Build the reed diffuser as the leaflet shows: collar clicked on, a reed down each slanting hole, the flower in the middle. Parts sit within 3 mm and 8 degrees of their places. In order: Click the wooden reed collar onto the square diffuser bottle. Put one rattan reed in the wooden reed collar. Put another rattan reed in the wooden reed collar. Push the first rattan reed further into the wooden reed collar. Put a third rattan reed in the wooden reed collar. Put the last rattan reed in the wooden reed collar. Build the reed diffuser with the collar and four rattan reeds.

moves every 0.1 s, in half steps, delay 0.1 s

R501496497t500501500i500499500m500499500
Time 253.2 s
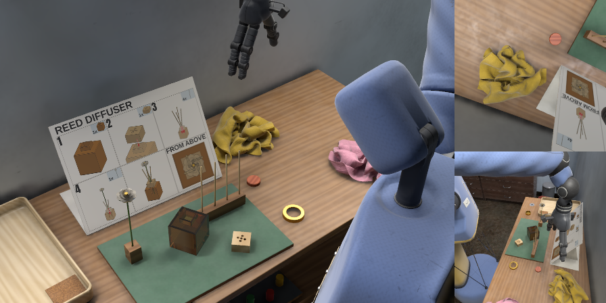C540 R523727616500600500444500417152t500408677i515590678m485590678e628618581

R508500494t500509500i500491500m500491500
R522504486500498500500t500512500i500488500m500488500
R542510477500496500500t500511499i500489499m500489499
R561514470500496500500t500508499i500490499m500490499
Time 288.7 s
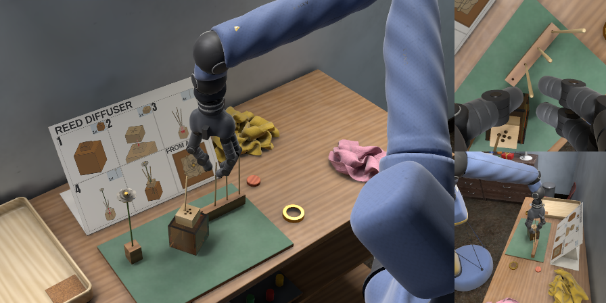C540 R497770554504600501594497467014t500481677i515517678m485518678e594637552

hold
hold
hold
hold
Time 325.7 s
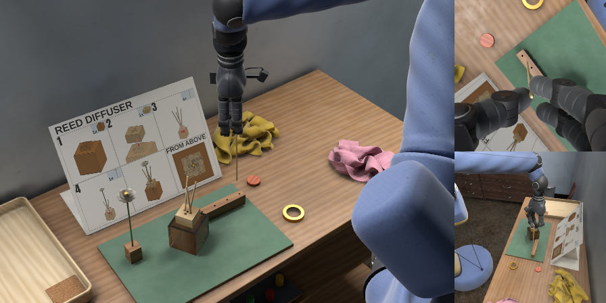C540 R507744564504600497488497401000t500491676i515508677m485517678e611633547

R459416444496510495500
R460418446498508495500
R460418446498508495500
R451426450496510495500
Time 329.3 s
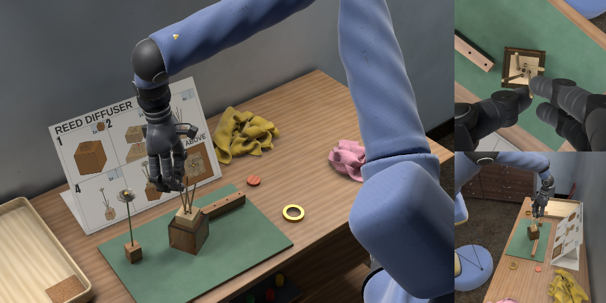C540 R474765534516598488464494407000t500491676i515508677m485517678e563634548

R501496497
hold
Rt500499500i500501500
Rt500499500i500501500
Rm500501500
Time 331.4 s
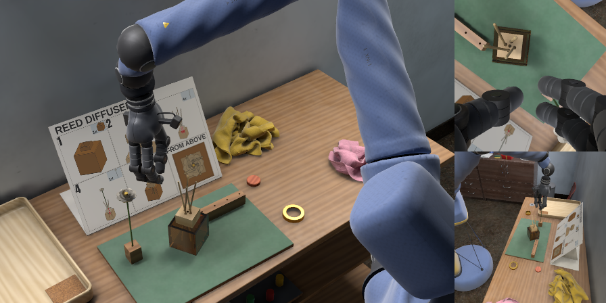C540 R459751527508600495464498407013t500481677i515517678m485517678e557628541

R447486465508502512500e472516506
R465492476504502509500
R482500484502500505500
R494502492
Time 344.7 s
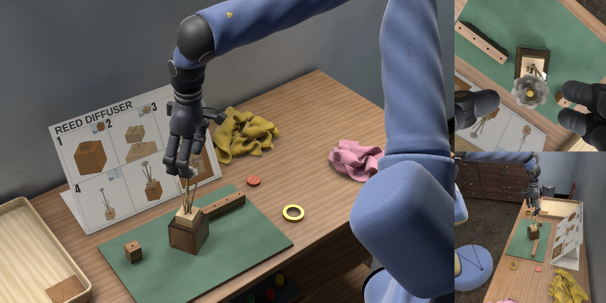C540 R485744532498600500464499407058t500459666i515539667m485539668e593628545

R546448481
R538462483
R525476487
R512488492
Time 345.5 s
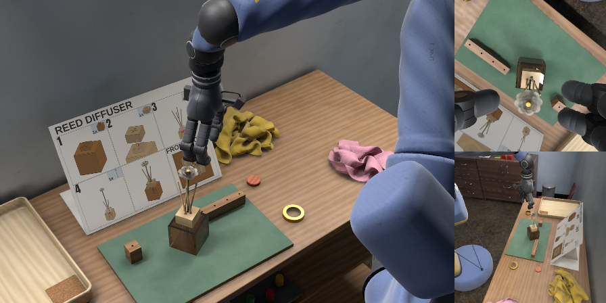C540 R493735529498600500464499407058t500459666i515539667m485539668e603625542

hold
hold
hold
hold
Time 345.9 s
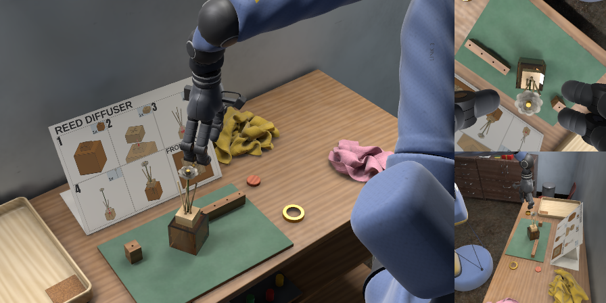C540 R493735529499600500464499407058t500459666i515539667m485539668e603625542

hold
hold
hold
hold
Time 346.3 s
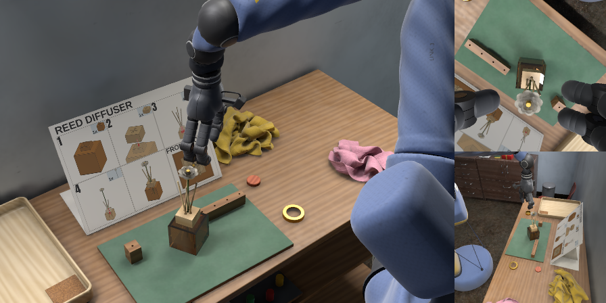C540 R493735529499600500464499407058t500459666i515539667m485539668e602625542

done
